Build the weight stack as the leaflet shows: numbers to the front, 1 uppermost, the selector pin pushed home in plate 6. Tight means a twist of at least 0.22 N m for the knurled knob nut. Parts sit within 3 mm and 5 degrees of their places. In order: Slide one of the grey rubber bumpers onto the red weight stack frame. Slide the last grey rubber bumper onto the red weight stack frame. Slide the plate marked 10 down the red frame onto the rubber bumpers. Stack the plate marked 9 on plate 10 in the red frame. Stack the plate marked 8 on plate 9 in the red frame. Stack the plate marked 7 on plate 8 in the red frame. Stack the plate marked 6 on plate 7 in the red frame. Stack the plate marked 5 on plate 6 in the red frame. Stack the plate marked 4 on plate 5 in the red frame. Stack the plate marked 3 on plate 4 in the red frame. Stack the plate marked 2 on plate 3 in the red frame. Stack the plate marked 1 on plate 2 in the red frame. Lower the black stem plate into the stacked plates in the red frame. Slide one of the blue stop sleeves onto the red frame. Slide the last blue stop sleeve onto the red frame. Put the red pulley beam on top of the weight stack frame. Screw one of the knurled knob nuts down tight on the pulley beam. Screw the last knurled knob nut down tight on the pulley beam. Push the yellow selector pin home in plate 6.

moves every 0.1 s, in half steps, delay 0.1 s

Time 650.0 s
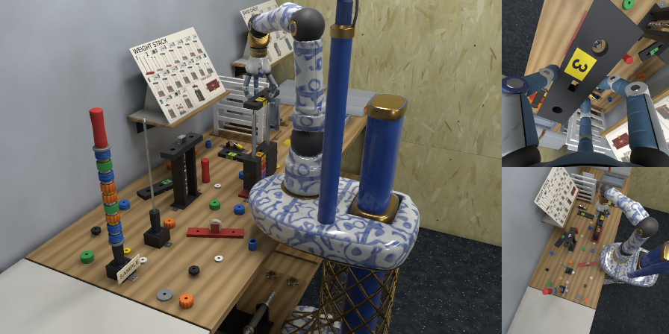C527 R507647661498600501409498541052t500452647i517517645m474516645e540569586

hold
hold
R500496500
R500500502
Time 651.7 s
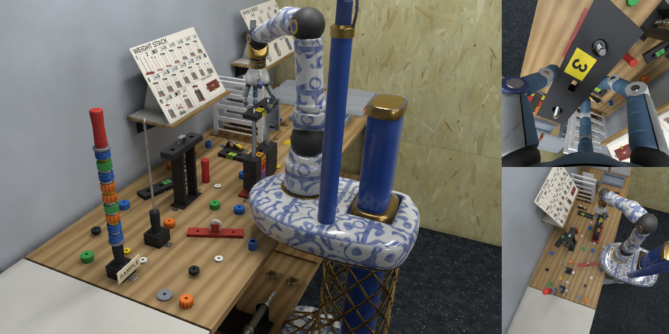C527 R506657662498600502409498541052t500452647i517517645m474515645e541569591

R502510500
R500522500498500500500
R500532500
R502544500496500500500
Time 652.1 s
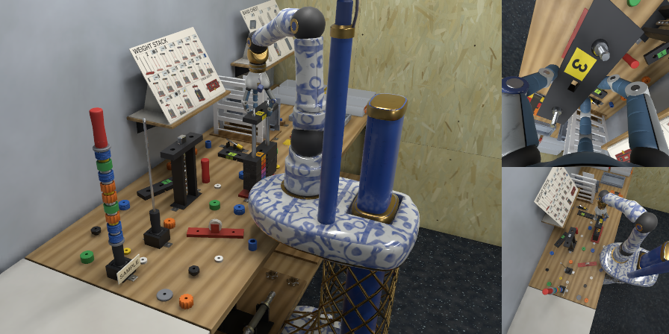C527 R506661662498600501409498541052t500452647i517517645m474515645e541569592

R502550500
R500556502498500500500
R500558502
R502562500500500500500
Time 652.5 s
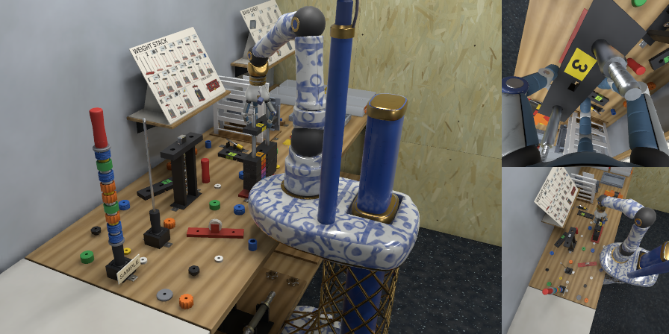C527 R506672662498600499409498541052t500452647i518517645m474515645e542570600

R502562500
R500558500e511514549
R500552502e509514547
R500542502
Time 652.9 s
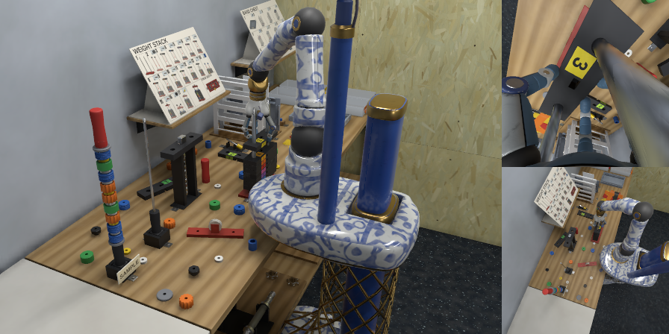C527 R506688662498600499409498541053t500452647i518516645m474515645e544572610

R500536500
R500526502
R500516502
R500506500
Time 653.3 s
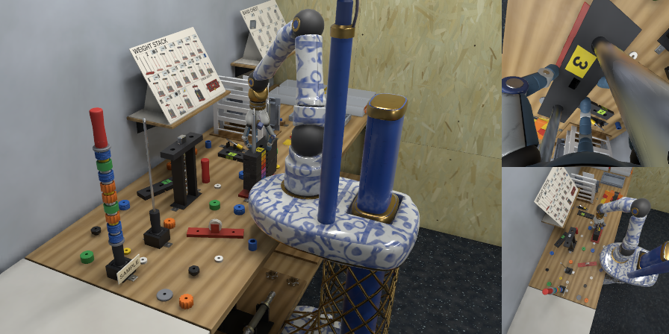C527 R506696662498600499409498541053t500452647i519516646m474515644e544575617

R502506500
hold
hold
R502510500500500504500t500518497i497487497m502494499
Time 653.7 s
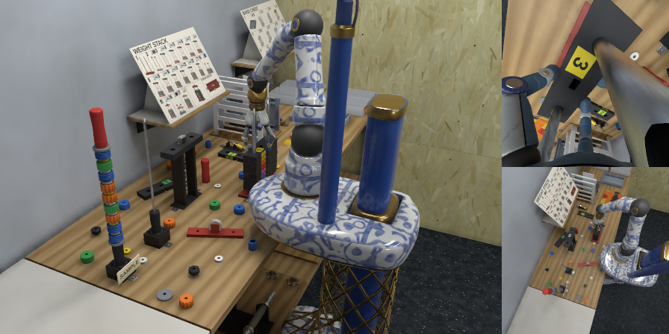C527 R506696662499600499409499541053t500452646i519517645m474515644e543575618

Rt500499500i500499500m501500500
Ri501500500m499500500
Rt500499500i502500500m497500500
Rt500499500i503501500
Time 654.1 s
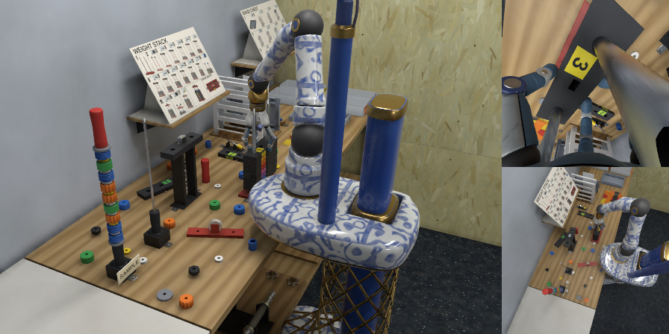C527 R506697662498600499409498541056t500449646i519518645m475517644e544575619

Rt500498500i503501500m496501500
Rt500492500i515505500m485507501
Rt500492500i522507501m481509502
Rt500496500i519506501m487506502
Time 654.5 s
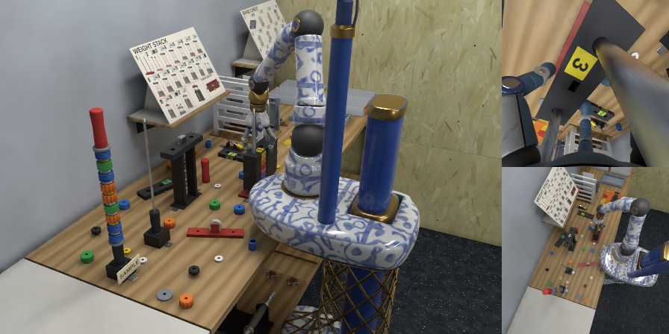C527 R506697662497600499409498541072t500444646i528521646m465521645e544575619

Rt500501500m495503501
Rt500504500
Rt500505500i502500500
Rt500505500
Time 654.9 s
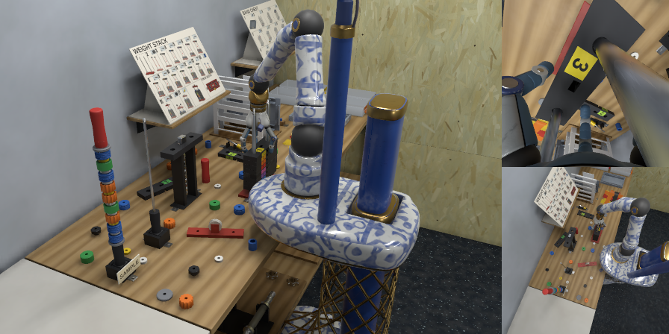C527 R506697662497600499409498541088t500444646i543525647m456525647e544575619

Rt500505500
hold
R500496500t500495500i506504500m494503500
R500492500t500487500i511506500m489506500
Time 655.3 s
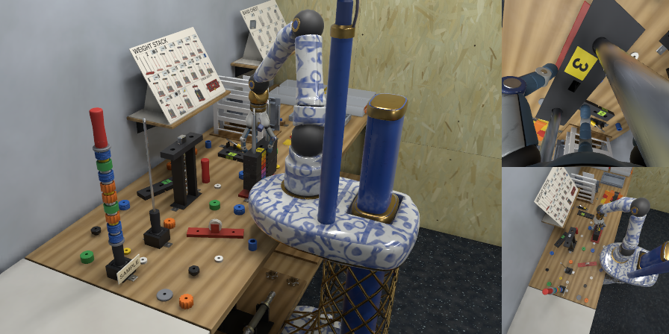C527 R506697662497600499409498541086t500448646i543525647m456525647e544575619

R500480498t500483500i514508500m486508500
R502462498t500489500
R502436498
R502412496
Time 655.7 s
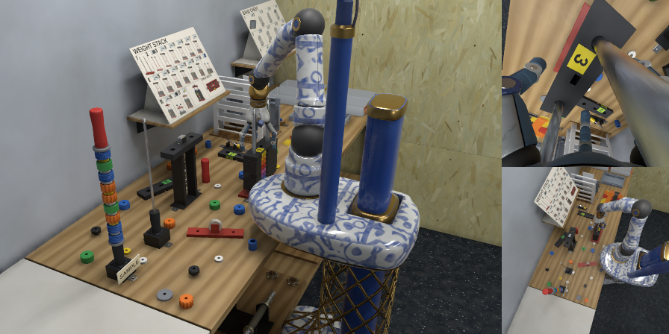C527 R507691662497600499409498541118t500432647i557533647m442533647e544574615

R502392498
R500378498
R491390505498504500500
R480420516498510500500
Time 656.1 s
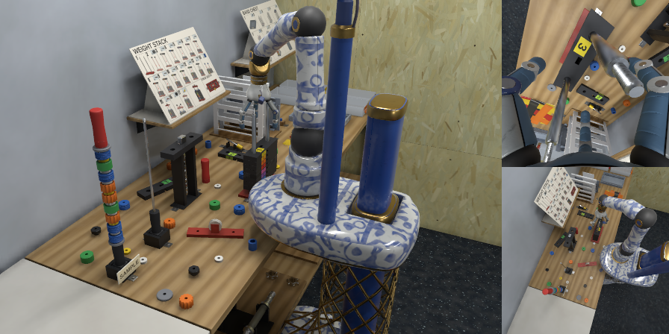C527 R507668662497600500409497542119t500432647i558534647m441534647e542570598

R468470537498524500500
R457520558498540500500
R456560574498554500500
R456584584500566500500
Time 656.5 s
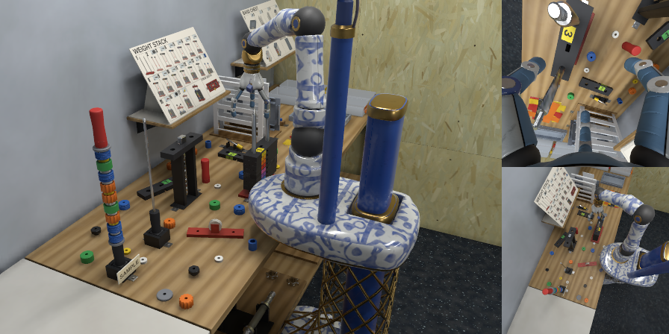C527 R500665671498600499420499560120t500432647i558534647m441534647e543571605

R458594588502572500500
R460596590502574500500
R464596591502574500500e461570600
R470594591502572500500
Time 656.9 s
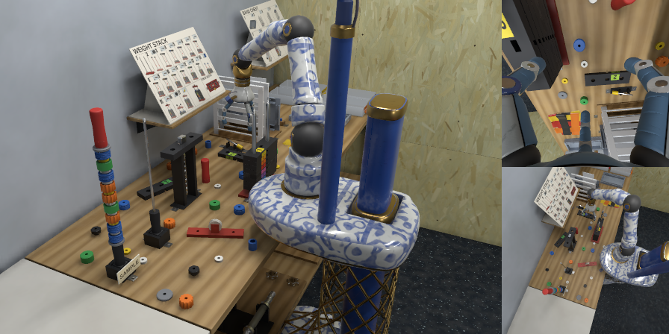C527 R491684689498600498461501592120t500432647i558534647m441534647e538582630

R481592597502570500500
R493590600502566498500
R505588601502562498500
R511588600504560500500
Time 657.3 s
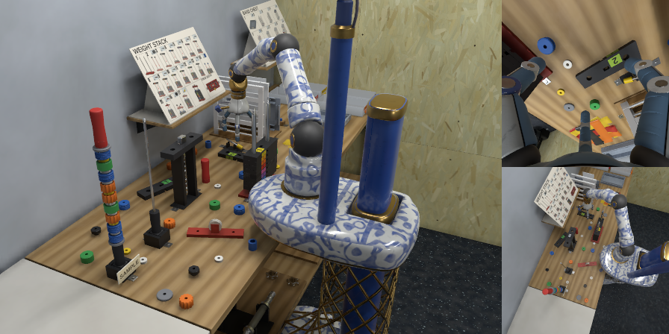C527 R488704709500600498509502600120t500432647i558534647m441534647e529599648

R513584586504552500500
R509580565504538500500
R505570543504524500500
R504554523504512500500
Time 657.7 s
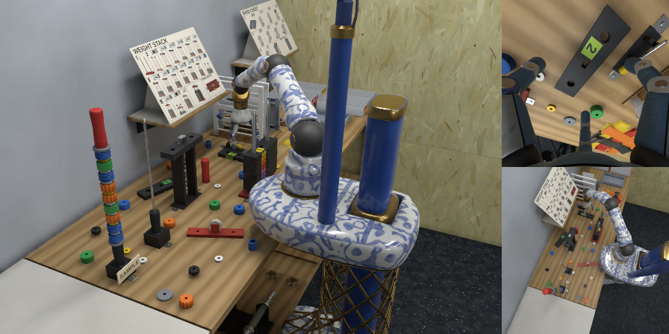C527 R490721725500600499542501591120t500432647i558534647m441534647e524619660

R503532508502506500500
R502514502
hold
hold
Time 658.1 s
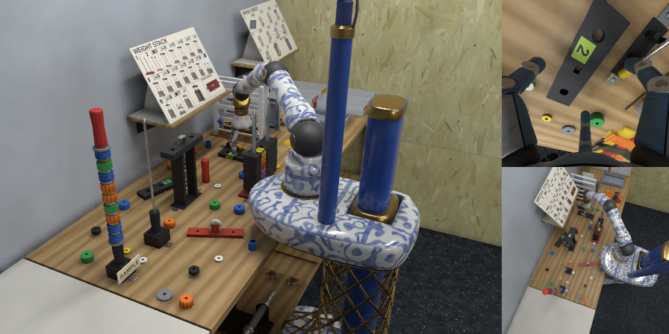C527 R491727727500600500545500589120t500432647i558534647m441534647e523626662

hold
R498506498t500507500i496497500m504498500
R494514495500502500500t500513500i491495500m509495500
R494526495t500512500i490494500m510494500
R494534495500502500500t500507500i490494500m510494500
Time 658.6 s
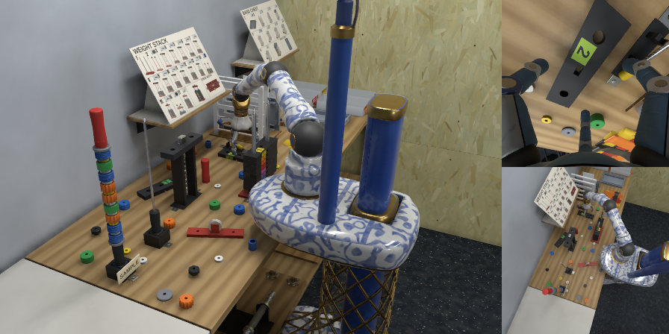C527 R490728727500600500546500589109t500439647i554531647m445532647e522626662

R496536496t500503500i490494500m510494500
R498532498t500503500i490494500m510494500
R498526500t500505500i490494500m510494500
R498518500t500508500i490494500m510494500
